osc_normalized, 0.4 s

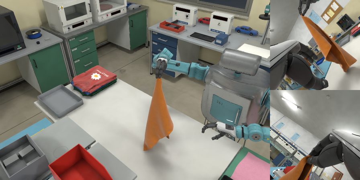R 562 -235 552, 78 37 -50, 45 22 86, 0, tips 16 40 125, 20 54 125, 5 54 126. L 491 60 272, 30 -57 -76, -36 68 -64, 60, tips 15 -9 125, 21 -84 125, 4 -84 125. Base. Camera 1332 373 1204, -56 -57 -60, -70 72 -4

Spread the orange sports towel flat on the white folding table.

[0.000, 0.000, 0.000, 0.000, 0.000, 0.000, 1.00, 0.000, 0.000, 0.000, 0.000, 0.000, 0.000, 0.000, 0.000, 0.000, 0.007, -0.010, -0.016, 0.001, 0.025, 0.007, -0.25, 0.000, 0.000, 0.000, 0.000, 0.000, 0.000, 0.000, 0.000, 0.000, 0.000, 0.000, 0.000]
